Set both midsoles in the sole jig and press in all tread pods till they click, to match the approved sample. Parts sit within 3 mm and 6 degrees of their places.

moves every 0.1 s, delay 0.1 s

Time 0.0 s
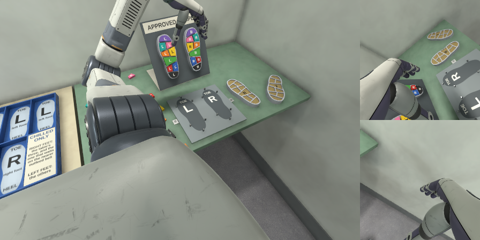C554 R616580287500600500590500544096t515488623i521606624m504606625r487607622l472604602e614557199 L510568383500600500410500456096t515512623i521394624m504394625r487393622l472396602e440581349 E564553

hold
R500498500 L500498500
R500492500e500492500 L500493500e500492500
R500485500e500484500 L500485500e500485500
R500478500e500479500 L500478500e500479501
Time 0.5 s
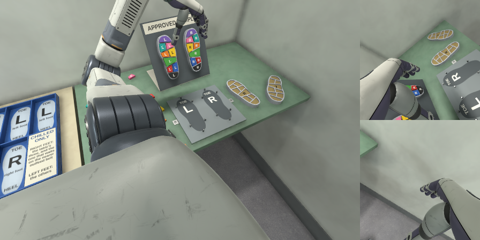C554 R616579287500600500590500544096t515488623i521606624m504606625r487607622l472604602e614558199 L510568383500600500410500456096t515512623i521394624m504394625r487393622l472396602e440582349 E564553

R500475500e500478501 L500475499e501477502
R500477500e500478501 L500477500e501478501
R500479500e500479500 L500478500e500478500
R500480500e500479500 L500480500e500479499
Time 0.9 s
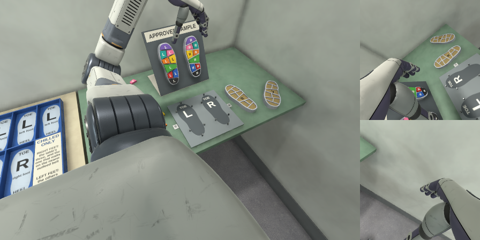C554 R616578287500600500590500544096t515488623i521606624m504606625r487607622l472604602e614557199 L510567383500600500410500456096t515512623i521394624m504394625r487393622l472396602e440581350 E564553

R500478500e500478500 L500478500e500478500
R499478500e500478500 L500478500e500478500
R500479500e500479500 L500479500e500479500
R500480500e500480500 L500480500e500480500
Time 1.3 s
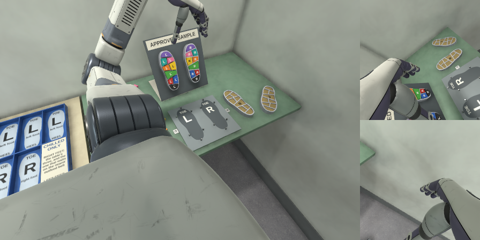C554 R616578287500600500590500544096t515488623i521606624m504606625r487607622l472604602e614556199 L510567383500600500410500456096t515512623i521394624m504394625r487393622l472396602e440580350 E564553

R500481500e500480500 L500481500e500481500
R500483500e500482500 L500483500e499482499
R500490500e500487499 L500490500e499488497
R500497500
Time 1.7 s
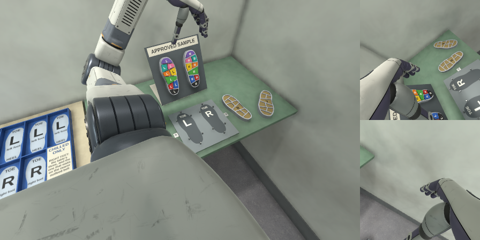C554 R616579287500600500590500544096t515488623i521606624m504606625r487607622l472604602e614557199 L510567383500600500410500456096t515512623i521394624m504394625r487393622l472396602e440581350 E564553

hold
hold
hold
hold
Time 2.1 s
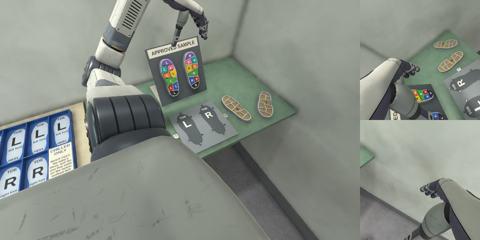C554 R616580287500600500590500544096t515488623i521606624m504606625r487607622l472604602e614557199 L510569383500600500410500456096t515512623i521394624m504394625r487393622l472396602e440581349 E564553

B501500502
B503500507
B505500516
B509500526
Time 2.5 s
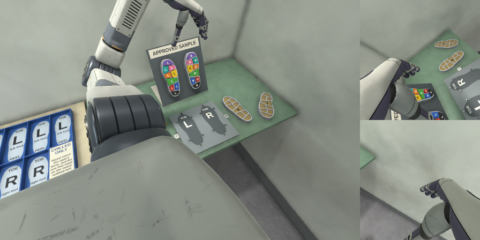C554 R616580287500600500590500544096t515488623i521606624m504606625r487607622l472604602e614557199 L510568383500600500410500456096t515512623i521394624m504394625r487393622l472396602e440581350 E564553

B512500535
B516499543
B519498551
B521498557
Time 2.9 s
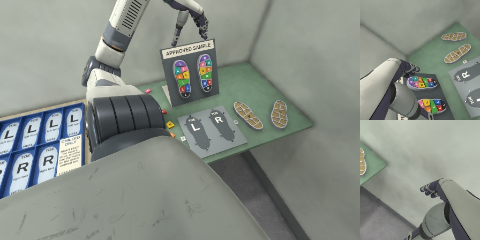C554 R616580287500600500590500544096t515488623i521606624m504606625r487607622l472604602e614557199 L510569383500600500410500456096t515512623i521394624m504394625r487393622l472396602e440581349 E564553

B524497564
B526495570
B527493573
B529491577
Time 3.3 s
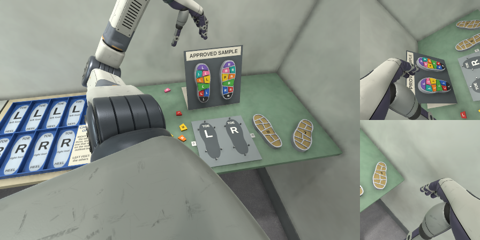C554 R616580287500600500590500544096t515488623i521606624m504606625r487607622l472604602e614557199 L510569383500600500410500456096t515512623i521394624m504394625r487393622l472396602e440581349 E564553

B529489579
B529486581
B528485580
B528484579
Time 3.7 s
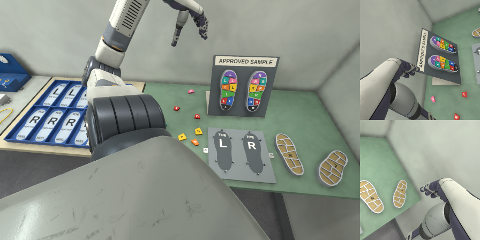C554 R616580287500600500590500544096t515488623i521606624m504606625r487607622l472604602e614557199 L510568383500600500410500456096t515512623i521394624m504394625r487393622l472396602e440581349 E564553

B525483577
B522482575
B520482571
B518482567
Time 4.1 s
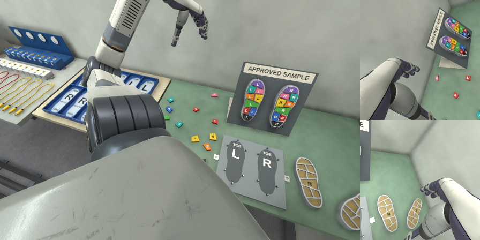C554 R616580287500600500590500544096t515488623i521606624m504606625r487607622l472604602e612557196 L510569383500600500410500456096t515512623i521394624m504394625r487393622l472396602e442581351 E564553

B515483560
B513485553
B510487545
B507489538
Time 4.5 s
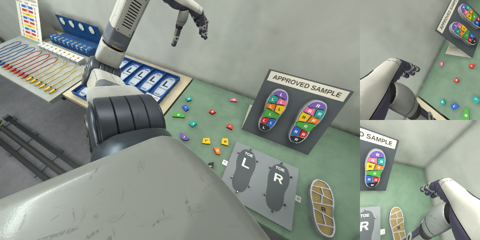C554 R616580287500600500590500544096t515488623i521606624m504606625r487607622l472604602e613557197 L510569383500600500410500456096t515512623i521394624m504394625r487393622l472396602e441581351 E564553

B505491529
B504494520
B502497511
hold
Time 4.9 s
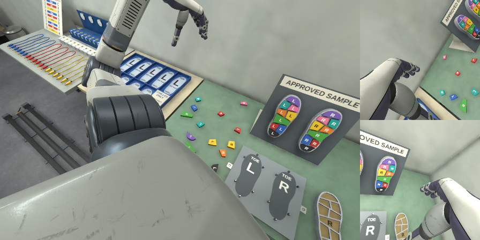C554 R616580287500600500590500544096t515488623i521606624m504606625r487607622l472604602e614557199 L510568383500600500410500456096t515512623i521394624m504394625r487393622l472396602e440581349 E564553

hold
hold
hold
hold
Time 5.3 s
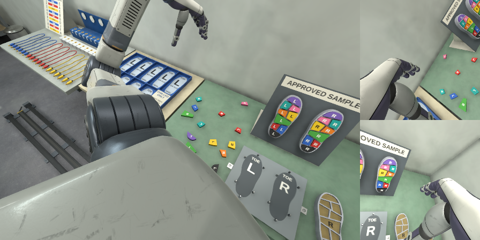C554 R616580287500600500590500544096t515488623i521606624m504606625r487607622l472604602e614557199 L510569383500600500410500456096t515512623i521394624m504394625r487393622l472396602e440581349 E564553

E499500
E485501
E458503
E424506
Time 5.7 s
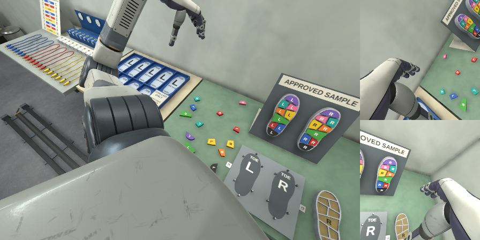C554 R612580293500600500587500549096t515488623i521606624m504606625r487607622l472604602e616557206 L501568383500600500413500451096t515512623i521394624m504394625r487393622l472396602e433581345 E560553

E393509
E373510
E366511
E374510
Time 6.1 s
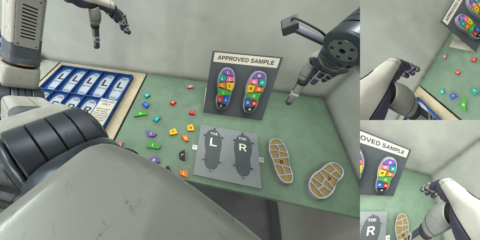C556 R575579333500600500559500581096t515488623i521606624m504606625r487607622l472604602e615557255 L437568369500600500441500419096t515512623i521394624m504394625r487393622l472396602e391580307 E536555

E396509
E430506
hold
hold
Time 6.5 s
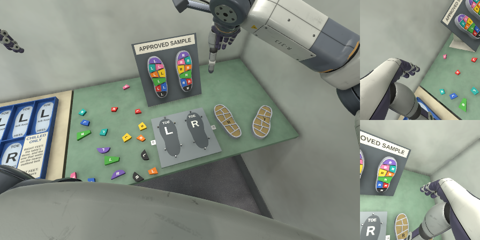C558 R523578355500600500519500598096t515488623i521606624m504606625r487607622l472604602e593556301 L383567329500600500481500402096t515512623i521394624m504394625r487393622l472396602e368580252 E511557

hold
hold
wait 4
Ri501500500r500489501l500498501
Ri502500500m501500500r500458494l502476507
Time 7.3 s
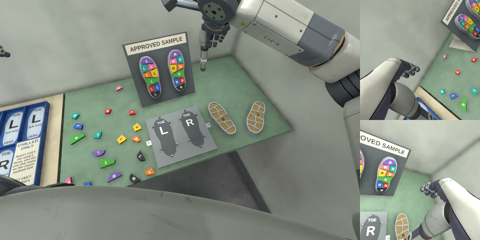C558 R521578355500600500517500599096t515488623i521606624m504606625r487606622l472604602e591556303 L381567327500600500483500401096t515512623i521394624m504394625r487393622l472396602e367580250 E510557

Rm502500500r502436467l506446496
Ri502500500m502500500r503448447l507439468
Rr502476456l504462454
Rl502488463
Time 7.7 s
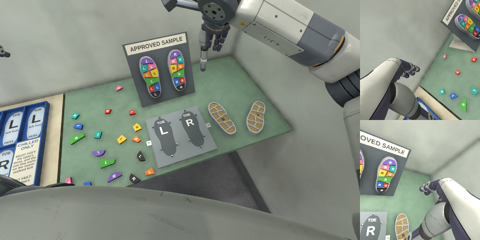C558 R521578355500600500517500599096t515488623i524605624m506606625r490539575l478539577e591556303 L381567327500600500483500401096t515512623i521394624m504394625r487393622l472396602e367580250 E510557

Rl500500483
Rt500501500i500498501m500499500r500501495l501500494
R505504500500503500500t500505501i500495501m500497500e505498498
R514510500500509500500t500518504i499489503m500491501r500500496l501500497e510493496
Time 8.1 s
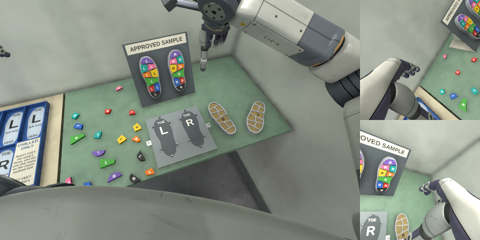C558 R522579355500600500519500598096t515489623i524603625m506605625r490540567l479539560e592555302 L381567327500600500483500401096t515512623i521394624m504394625r487393622l472396602e367580250 E510557

R528521500500517500500t500501500i499500500m500498500r500500499l500501500e515495493
R543532500500526500500i500504499l500500501e523495489
R552539499500532500500t500492498l500500501e523493488
R555541500500534500500e520493489
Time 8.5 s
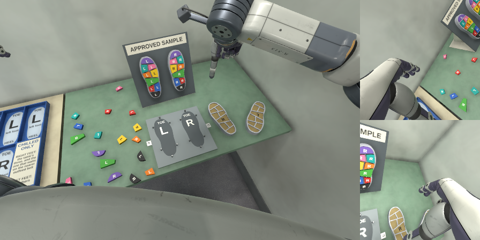C558 R538591355500600500551500586096t515492624i523603625m506603625r490540566l479539560e600552298 L381566327500600500483500401096t515512623i521394624m504394625r487393622l472396602e367579250 E510557

R554540500500534500500e518497489
R554541500499534500500e514503491
R553540500499533500500e510510493
R554540500500534499500e510507493
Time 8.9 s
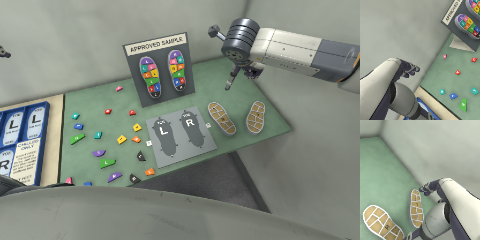C558 R558607355499600500583501556096t515491624i524604625m506603625r490540566l479539560e606553295 L381567327500600500483500401096t515512623i521394624m504394625r487393622l472396602e367580250 E510557

R554541499500534499500e507512494
R553540500500534500500e506517494
R549544499500533500500
R544550499500533499500
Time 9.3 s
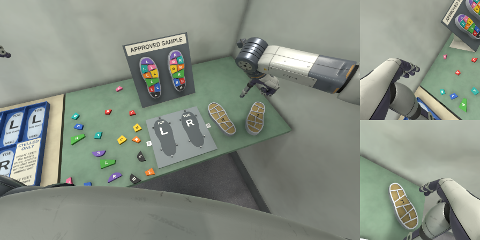C558 R581624355499600500600501509096t515491624i524604625m506603625r490540566l479539560e609558292 L381567327500600500483500401096t515512623i521394624m504394625r487393622l472396602e367580250 E510557

R532551501500531499500
R519550501500528500500
R510540500500521500500
R504527499500514499500
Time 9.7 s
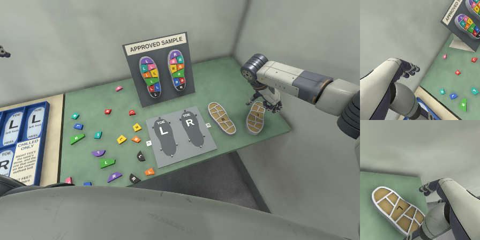C558 R593646355500600499594500466096t515491624i524604625m506603625r490540566l479539560e604570293 L381567327500600500483500401096t515512623i521394624m504394625r487393622l472396602e367580250 E510557

R501513500501507499500
R500505500
hold
R500500500500500500500
hold
